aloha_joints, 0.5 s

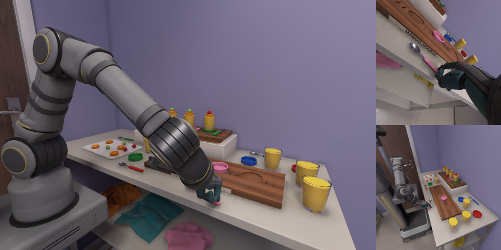R joints 67 22 -18 104 55 54 -102, 221 -409 11, 1 1 -100, 97 -24 1, 0, tips 27 65 79, 24 92 102, 4 34 54. Torso joints 439. Base. Camera -98 -551 283, 83 51 -21, 52 -85 0
[1.165, 0.390, -0.315, 1.817, 0.953, 0.941, -1.779, 0.00, 0.027, 0.065, 0.079, 0.024, 0.092, 0.102, 0.004, 0.034, 0.054, 0.439, 0.000, 0.000, 0.000]

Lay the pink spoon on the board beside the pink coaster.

[1.150, 0.343, -0.332, 1.787, 0.900, 0.988, -1.705, 0.00, 0.027, 0.065, 0.079, 0.024, 0.092, 0.102, 0.004, 0.034, 0.053, 0.439, 0.000, 0.000, 0.000]
